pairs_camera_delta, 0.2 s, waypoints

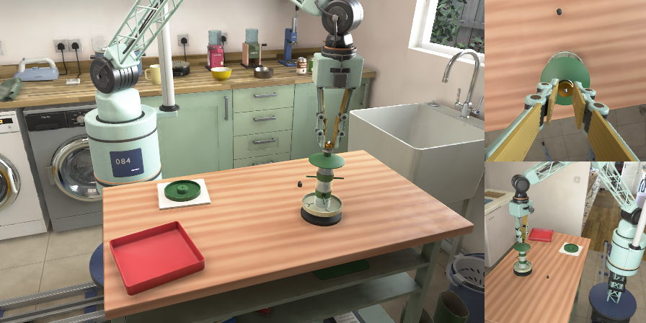R 255 -67 1135, 0 90 44, 100 1 -1, 26. Camera 703, 0 -90 -44

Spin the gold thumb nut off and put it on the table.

position x=+0 y=-1 z=+0 rotation rx=+0.1 ry=-19.3 rz=-9.4 grip=-26
